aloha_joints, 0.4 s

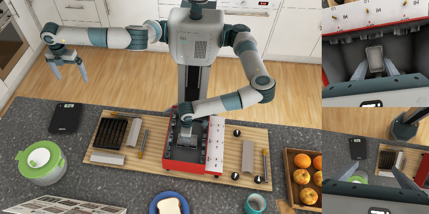R joints 122 -7 89 86 59 96 99, 518 -547 1315, 0 0 -100, 0 100 0, 128. L joints 98 16 -102 92 -80 83 -16, 600 30 1025, -6 4 -100, 100 0 -6, 55. Torso joints 778. Base. Camera 1288 76 2193, -59 -15 -79, -18 98 -5
[1.706, 0.287, -1.789, 1.604, -1.401, 1.442, -0.287, 0.43, 2.131, -0.118, 1.554, 1.502, 1.022, 1.684, 1.721, 1.00, 0.778, 0.000, 0.000, 0.000]

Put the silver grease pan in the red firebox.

[1.688, 0.260, -1.795, 1.553, -1.393, 1.454, -0.312, 0.41, 2.131, -0.118, 1.554, 1.502, 1.022, 1.684, 1.721, 1.00, 0.778, 0.000, 0.000, 0.000]
